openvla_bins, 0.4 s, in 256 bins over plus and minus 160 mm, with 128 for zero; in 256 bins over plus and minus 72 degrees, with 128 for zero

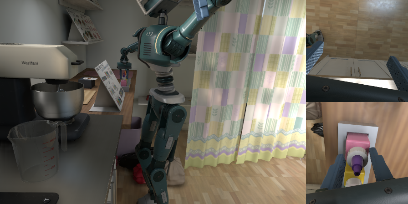R -239 -204 1823, -5 96 29, -93 6 -36, 42. L 151 -268 679, 27 93 26, -8 29 -95, 110. Base. Camera 1321, 5 -95 -30

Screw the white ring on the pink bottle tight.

128 128 128 133 46 103 97 128 128 128 128 128 128 255 128 128 128
